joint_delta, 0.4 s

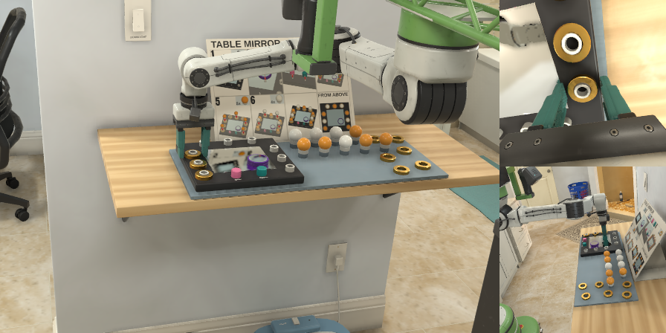R joints 4 88 -101 88 88 -79 84, 837 323 46, 0 0 -100, 0 100 0, 51. Torso joints 416. Base. Camera -710 668 730, 87 -28 -41, -28 -96 5

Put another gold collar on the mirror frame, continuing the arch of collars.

R529526510542519489509500 T504 B500500500
